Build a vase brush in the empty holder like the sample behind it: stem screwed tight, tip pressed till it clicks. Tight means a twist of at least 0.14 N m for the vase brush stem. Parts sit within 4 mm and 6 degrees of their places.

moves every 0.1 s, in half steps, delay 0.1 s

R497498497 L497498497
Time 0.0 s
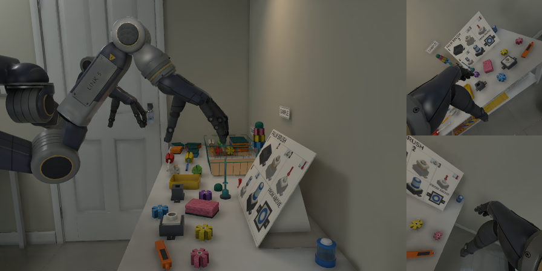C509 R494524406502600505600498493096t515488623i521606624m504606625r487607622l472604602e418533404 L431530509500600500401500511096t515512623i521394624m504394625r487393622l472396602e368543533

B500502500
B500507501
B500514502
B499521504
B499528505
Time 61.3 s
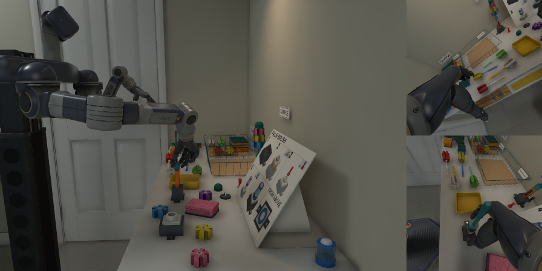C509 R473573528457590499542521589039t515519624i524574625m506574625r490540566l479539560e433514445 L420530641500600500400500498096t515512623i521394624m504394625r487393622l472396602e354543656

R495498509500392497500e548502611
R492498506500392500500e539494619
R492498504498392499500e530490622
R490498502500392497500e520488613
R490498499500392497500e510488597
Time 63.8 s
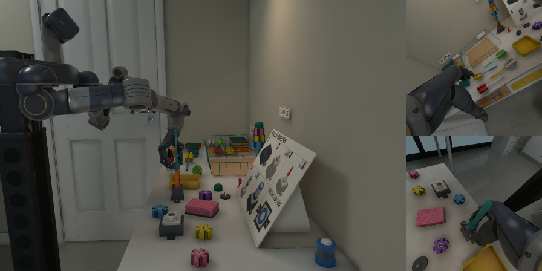C509 R472573529537590479419521445020t513530624i523564625m506566625r490540563l479539557e445503491 L420530641500600500400500498096t515512623i521394624m504394625r487393622l472396602e355543657

R506502502501606498500l500500498
R506502500501606498500r500500497l500500498
R507500498501604498500e500518469
R508500496501604498500r500501497l500501498
R508500494501606498500e499510423
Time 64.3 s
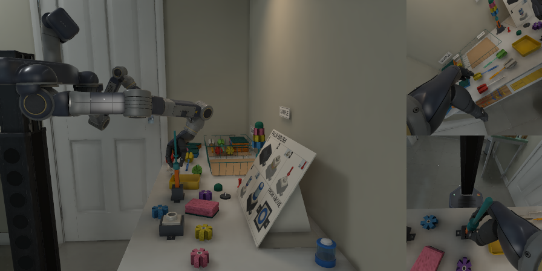C509 R473573529497590457415521549020t514530624i523564625m506565626r491540559l479539554e445511491 L420530641500600500400500498096t515512623i521394624m504394625r487393622l472396602e354543657

R506500492501606498500e493506403
R505502491498606499500r499501498l500501499e482512391
R503500490498606499500e475514387
R503500490501606498500e463506385
R501500490501606498500e452492386
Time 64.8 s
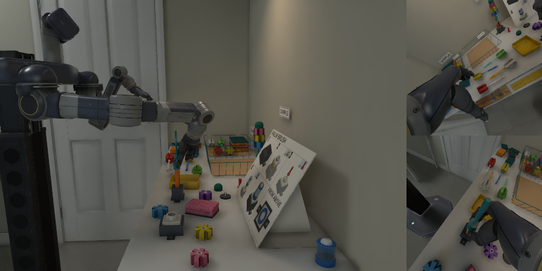C509 R473574529462590480498521598020t514530624i523564625m506565626r490542556l478541552e442514465 L420530641500600499400500498096t515512623i521394624m504394625r487393622l472396602e355543657

R496500489498604499500e449478399
R495500488498602499500e452464418
R495500490500594500500t505525491r500501500l500501499e460446442
R492500494500580500500e473434470
R492500494500572500500e482420490
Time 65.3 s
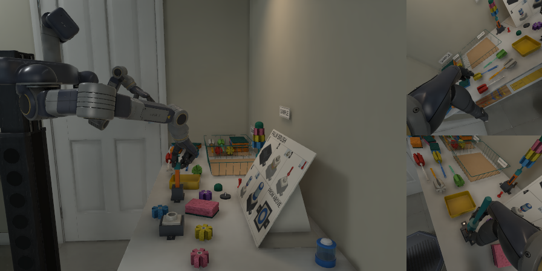C509 R474574528460590516573521565020t514530624i524565625m506565626r490542556l478541551e430507440 L420530641500600500400500498096t515512623i521394624m504394625r487393622l472396602e354543657

R494500495500564500500
R493500496500556500500
R491500498499554502500e503454524
R493502496500554503500e506486515
R493502496500562503500e512522507
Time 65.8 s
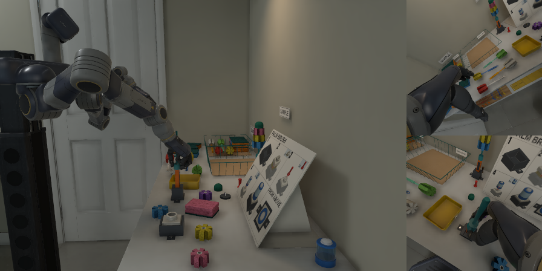C509 R473574528478590537598521508020t515530624i524564625m506565625r490543556l478542551e427487442 L420530641500600500400500498096t515512623i521394624m504394625r487393622l472396602e355543657

R491502498499572502500e520554504
R493502499500584500500
R492500501502596501500
R490500502502592501500e546520573
R493502502502576501500t509524492i498489496e537512568
